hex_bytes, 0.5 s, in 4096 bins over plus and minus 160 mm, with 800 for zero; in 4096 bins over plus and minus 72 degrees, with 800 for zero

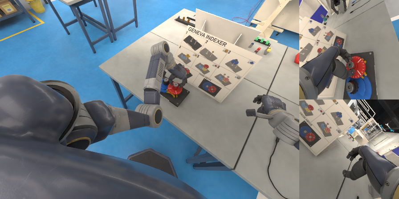R 516 524 259, 23 94 27, 39 -34 86, 43, tips 15 18 124, 24 76 125, 6 76 125, -10 40 66, -22 39 60. L 155 567 431, 0 100 0, -98 0 20, 32, tips 15 -23 124, 24 -69 125, 6 -70 125, -10 -42 58, -22 -40 53. Camera 660, 0 87 50, 100 0 0

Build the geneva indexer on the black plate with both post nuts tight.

8018018008008008008C880080080080080080080080080080080080080080080080580380580080C1AAAA380080080080080080080080080080E8158297F67FC80D
